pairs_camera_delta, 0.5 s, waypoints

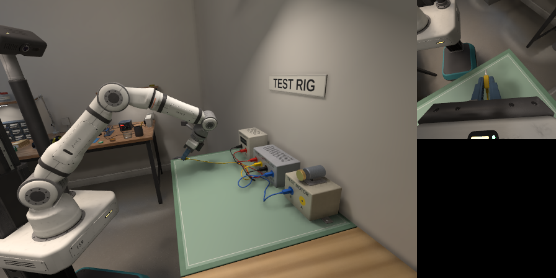R -117 86 930, -52 74 43, 26 -34 91, 11. Camera 442, -9 -94 -33

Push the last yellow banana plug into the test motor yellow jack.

position x=+73 y=+3 z=-106 rotation rx=+3.8 ry=+38.4 rz=+13.6 grip=-11
